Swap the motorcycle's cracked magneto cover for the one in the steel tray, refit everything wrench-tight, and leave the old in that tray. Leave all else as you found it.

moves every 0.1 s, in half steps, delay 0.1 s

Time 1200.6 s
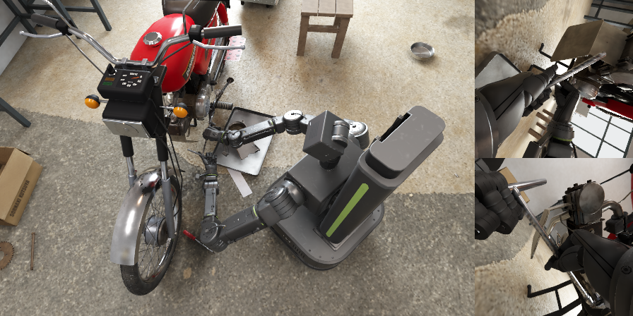C562 R433831456451578539420442515000t509546598i518524596m505538550r492536547l482535543e547799451 L443823433522443579538430439000t553419567i519462546m504463545r490464540l475462544e456801318

L499512502503500527500t498499499i500497500m500497499
R500498503 L502510501505500537500t497498499
Rt508533473i506479478 L504510501508500542500
L504510501507500546500t499500500l500499499
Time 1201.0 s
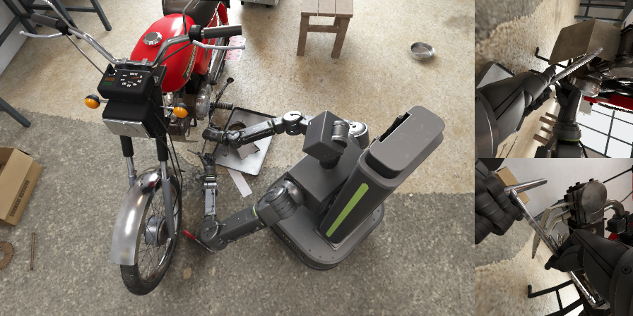C562 R433831456451578540420442515000t509546598i517525597m505538549r492536547l482535543e546799450 L442825433529445578546436438000t551418566i519461547m505462544r490464540l475462544e457802320

L504510501510500549500t503502501
Ri505481481 L503510503511502552500t506504503l499497498
L502508504512502550500l499497498
L502504504510502540500l499496498
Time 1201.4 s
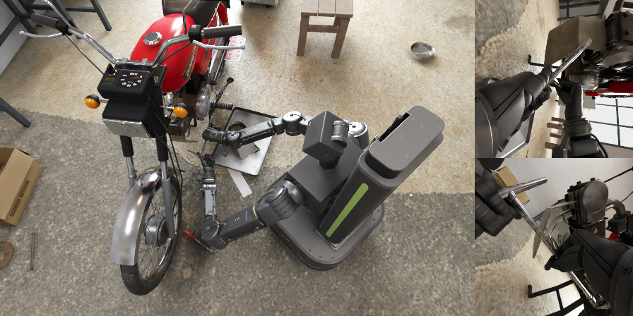C562 R433832456451577540420442515000t509546598i518524596m505538549r492536547l482535543e546799450 L443828433543452577561453436000t546413562i519460548m505462545r490464540l476466542e457804321

Ll499496497
hold
hold
Ll499495497
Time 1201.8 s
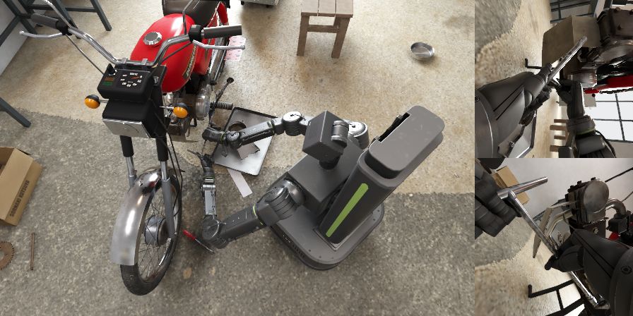C562 R432832456451577540420442515000t509546598i518524596m506538549r492536547l482535543e546799450 L443828433546454576564458436000t547412560i519460548m505462545r490464539l477468541e458805322

L503498505
hold
hold
L506494502506504532500l498495497
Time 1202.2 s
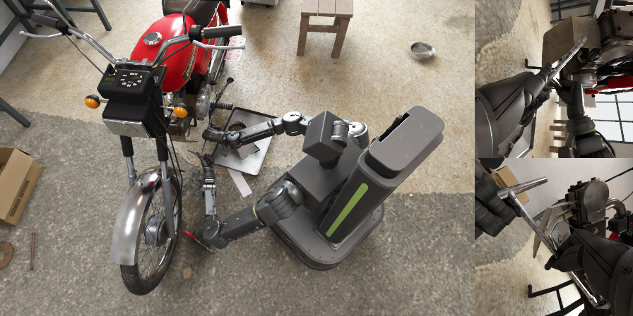C562 R432832456451577540420442515000t509546598i518524596m506538549r492536547l482535543e546799449 L443828433545454576565458436000t547412560i519460548m505462544r490464539l477468541e458806322

R503488500 L510494501510504546500
L509496502512504559500
L506504502513504564500
R503492500 L503508503513504567500
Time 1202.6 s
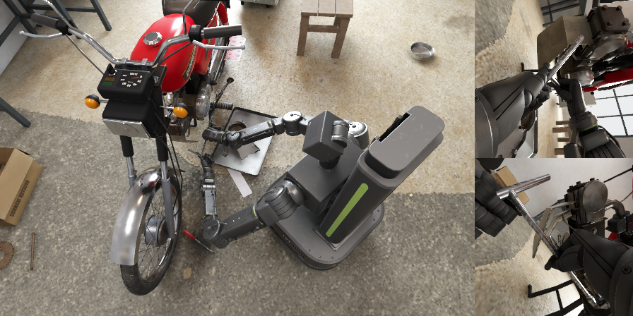C562 R433832456451577540420442515000t509546598i518524596m505538549r492536547l482535543e546799450 L444828433550457575569466436000t545410558i519460548m505462544r490464539l477468541e458806322

L502508504512506569500
L502506504510506559500l498494496
L502502504508506549500
hold
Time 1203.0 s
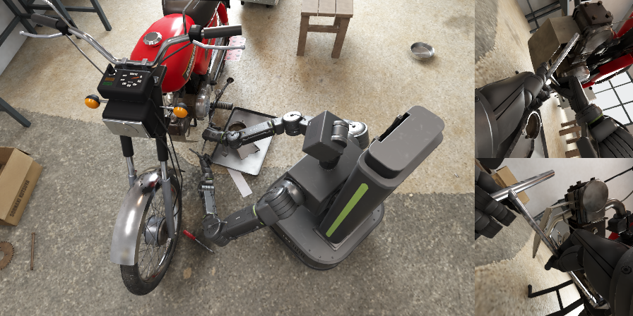C562 R433832456451577540420442515000t509547598i518524596m505538549r492536547l482535543e546799450 L444830433558465574574484435000t541408555i519460549m505462544r490464539l478470542e459808325

L503498503t513512512
hold
hold
L503498503506504551500
L503498503507504565500
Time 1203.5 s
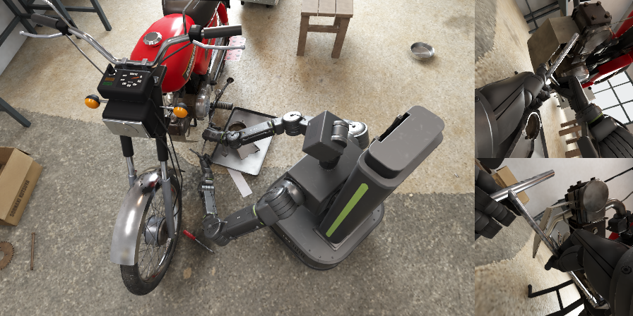C562 R433832456451577540420442515000t509547598i518524596m505538549r492536547l482535543e546799450 L444830433558465574574484434000t538407555i519460549m505462544r490464539l478470542e459808325

L503500503509504577500
L499504504511506581500
Ri505481482 L498506506511506584500
L495506506511506581500
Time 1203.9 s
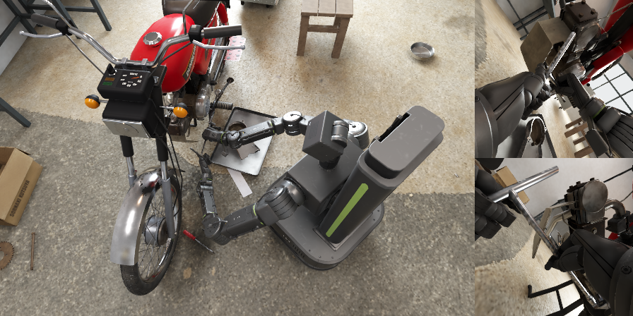C562 R433832456451577540420442515000t509547598i518524596m505538549r492536547l482535543e546799450 L444832433563473573576500435000t535406552i519459550m505462544r491465540l479472543e459809326

L498502506508506573500
Rt507532474i506478478
L502496504505506558500i500500495
L502496504
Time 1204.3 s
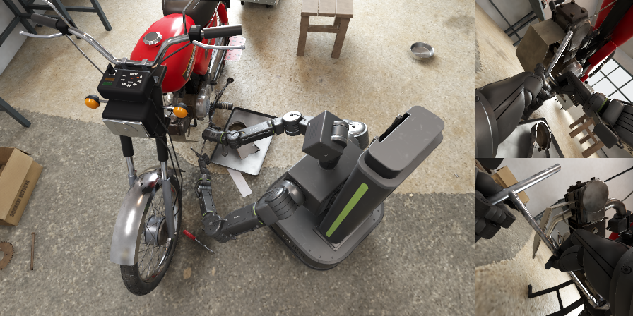C562 R432832456451578540420442515000t509547598i517526597m505538549r492536547l482535543e546799450 L443833433565478572575509435000t534406551i519459551m505462544r491466541l480473544e459810328

hold
hold
hold
R506492500 L502496504506504566500
L502498504508504576500
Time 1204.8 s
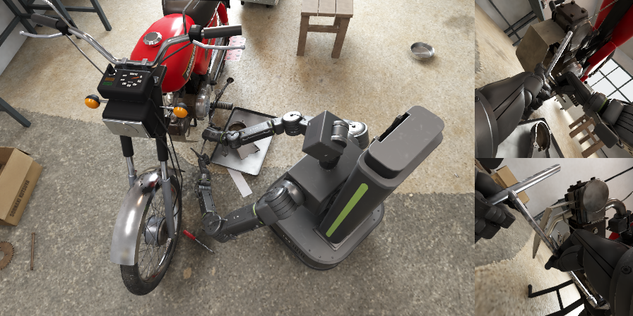C562 R432832456451578540420442515000t508546598i517526597m505538549r492536547l482535543e546799449 L443833433566478572575509435000t534406551i519459551m505462544r491466541l480474544e459810329

L502498504508504576500
hold
hold
Ll494488492
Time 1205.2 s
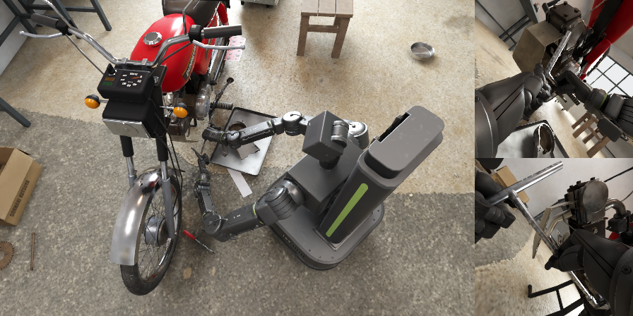C562 R432832456451578540420442515000t508547598i517525596m505538549r492536547l482535543e546799450 L443834433567482572574517435000t533405550i520459551m505462544r492466541l481475545e459810330

Rt508533473i505479480
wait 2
Rt508532474i507477477 L505490504501506544500
L505488504499506528500
L506484505497506516500
L505484504495504509500
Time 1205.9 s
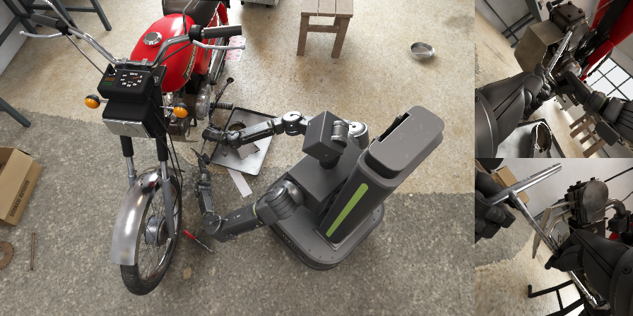C562 R432832456451578540420442515000t508546599i517526597m505538549r492536547l482535543e546799450 L443833433566478572575510435000t534406551i520459551m505462544r491466541l481475544e459810329

L505484504495504503500
Rt508533472 L505484504493506499500
L505484504494506495500
L505484504494506489500
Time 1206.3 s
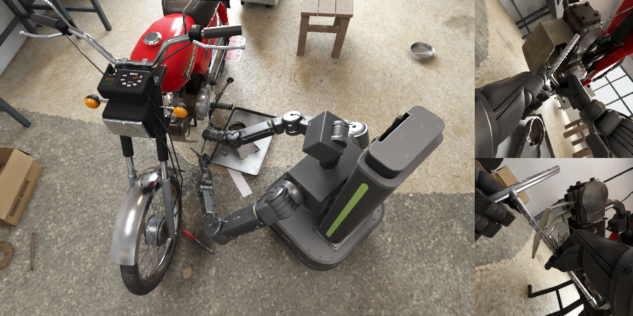C562 R433832456451578540420442515000t508546599i517525597m505538549r492536547l482535543e546799450 L443831433561470573576495435000t538408556i519459550m505462544r490464539l479470541e459809326

R503496500i506478479 L503486505493506483500
L502486504494506479500
L502488504493506475500
Ri506477477 L500490503494504471500l498497498
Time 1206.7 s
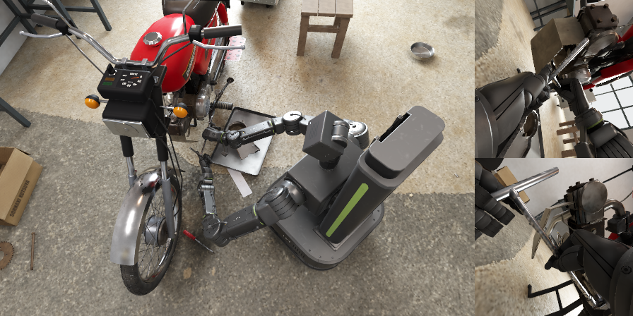C562 R433831456451578540420442515000t508546598i517526597m505538549r492536547l482535543e546799450 L443829433554461574572475435000t545413563i519460548m505462544r490464539l477466538e458807324

R503498500 L500492503494504468500
R501498498 L500492503494502468500
L502492501494502476500
L502494501
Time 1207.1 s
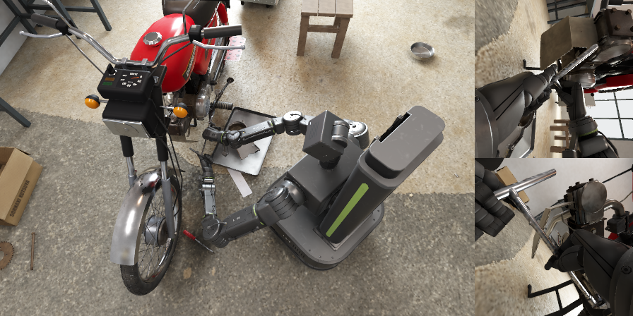C562 R433831456451578540420442515000t508546598i517525597m505538549r492536547l482535543e546799450 L443828433547454575565461435000t553419566i519461547m505463544r490464539l476464537e458806323

Ri506479479
Lt497499500
L502498501t496498500
Rt508532475i506479478 Lt496498500
Lt496498499
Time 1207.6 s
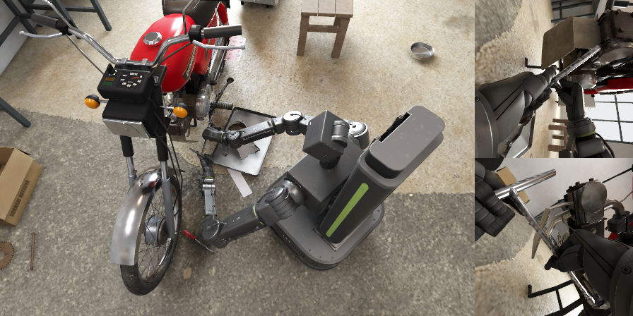C562 R433831456451578540420442515000t508547597i518524597m505538549r492536547l482535543e546799450 L442828433545453576563457436000t551418567i519461546m505463544r490464539l475464537e458805322

hold
R500496494 L500498497500502500500
R499496486t508533474i506480480 L499498489500502503500t498499500
R500498476 L499500477502500504500
R502500467498496499500 L502502470
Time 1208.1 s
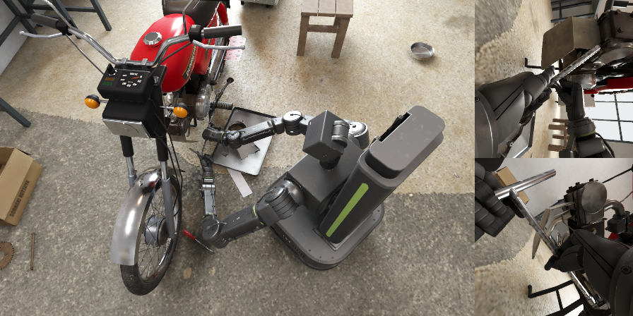C562 R433831455451578539420442515000t508546598i518524596m505538549r492536547l482535543e546799450 L442828432546453576563457435000t548416566i519461546m505463544r490464539l475464537e458805322

R514504469498496496500 L514506472501500511500
R531508480495494493500 L530512481500498524500
R548512491494492492500 L543518493502498537500
R555514498494492492500 L552524501503496542500
